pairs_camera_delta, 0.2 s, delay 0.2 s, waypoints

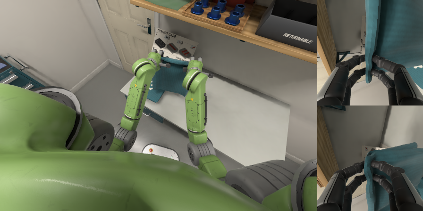R 198 -232 603, 24 -56 79, -12 79 60, 4, tips 17 -12 145, 18 7 142, -18 9 144, -18 -10 144. L 1 -283 627, 24 -57 79, -12 79 61, 4, tips 19 8 143, 18 -11 145, -18 -12 146, -18 8 143. Base. Camera 827, 0 -44 -90

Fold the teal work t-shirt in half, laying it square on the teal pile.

R: position x=+0 y=+0 z=+0 rotation rx=+0.1 ry=-0.1 rz=+0.2 grip=-4 thumb thumb_x=+1 thumb_y=+25 thumb_z=-15 index index_x=+0 index_y=-32 index_z=-21 middle middle_x=+0 middle_y=-34 middle_z=-22 ring ring_x=+0 ring_y=+36 ring_z=-24 | L: position x=-1 y=+0 z=+0 rotation rx=+0.1 ry=-0.1 rz=+0.2 grip=-4 thumb thumb_x=-1 thumb_y=-21 thumb_z=-12 index index_x=+0 index_y=+36 index_z=-24 middle middle_x=+0 middle_y=+38 middle_z=-25 ring ring_x=+0 ring_y=-33 ring_z=-22 | base forward=+32 left=+110 turn_left=-4.8
